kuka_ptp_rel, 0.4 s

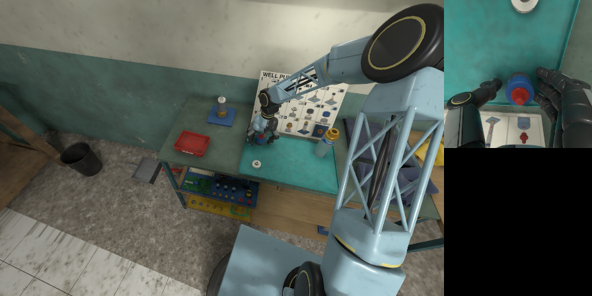R joints -4 42 27 105 -29 40 -51, 657 271 28, 0 0 -100, -15 99 0, 71, tips 0 -45 175, 30 42 178, 0 50 178, -30 43 178. Torso joints 469. Camera 8 231 792, 55 22 -81, 37 -93 0

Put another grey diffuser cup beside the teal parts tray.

PTP_REL {A1 1.83, A2 -4.55, A3 2.79, A4 -0.84, A5 3.12, A6 5.28, A7 -2.24}
GRIP(66.3)
SET_index({index_x 0.0, index_y 1.0, index_z 0.0})
SET_middle({middle_x 0.0, middle_y -2.2, middle_z 0.4})
